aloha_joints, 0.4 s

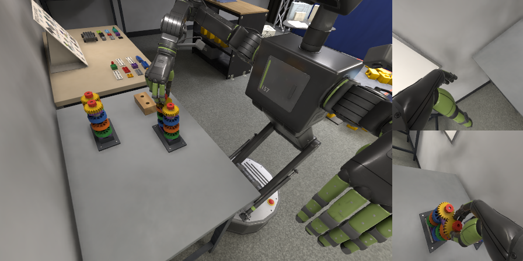R joints 127 60 -115 117 -83 53 -162, 453 -190 178, 1 -1 -100, 79 61 0, 27, tips 15 26 124, 24 68 125, 6 68 125, -10 40 66, -22 39 59. L joints 117 71 -74 112 89 -97 40, 417 326 309, 0 0 -100, -100 0 0, 96, tips 15 12 123, 21 -106 124, 4 -106 125, -13 -107 122, -28 -104 102. Torso joints 337. Base. Camera 669 310 565, -42 -57 -71, -84 53 7
[2.042, 1.239, -1.295, 1.948, 1.562, -1.695, 0.701, 1.00, 0.015, 0.012, 0.123, 0.021, -0.106, 0.124, 0.004, -0.106, 0.125, -0.013, -0.107, 0.122, -0.028, -0.104, 0.102, 2.218, 1.053, -2.014, 2.040, -1.440, 0.930, -2.824, 0.29, 0.015, 0.026, 0.124, 0.024, 0.068, 0.125, 0.006, 0.068, 0.125, -0.010, 0.040, 0.066, -0.022, 0.039, 0.059, 0.337, 0.000, 0.000, 0.000]

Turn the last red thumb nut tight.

[2.042, 1.239, -1.295, 1.947, 1.562, -1.695, 0.701, 1.00, 0.015, 0.012, 0.123, 0.021, -0.106, 0.124, 0.004, -0.106, 0.125, -0.013, -0.107, 0.122, -0.028, -0.104, 0.102, 2.255, 1.025, -2.042, 2.100, -1.601, 0.977, -2.485, 0.19, 0.015, 0.028, 0.124, 0.024, 0.061, 0.125, 0.007, 0.065, 0.125, -0.010, 0.040, 0.066, -0.021, 0.039, 0.059, 0.337, 0.000, 0.000, 0.000]
